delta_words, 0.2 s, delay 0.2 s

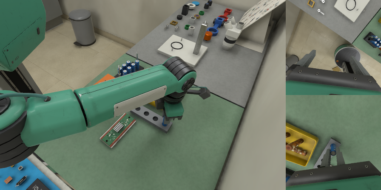R 94 518 319, -1 100 0, 13 0 -99, 17. L -30 277 921, 0 100 0, -19 0 -98, 110. Camera 582, 2 78 63, 100 -3 0

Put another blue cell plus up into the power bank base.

R up 24 away 1 tipaway 0 close 8 L right 0
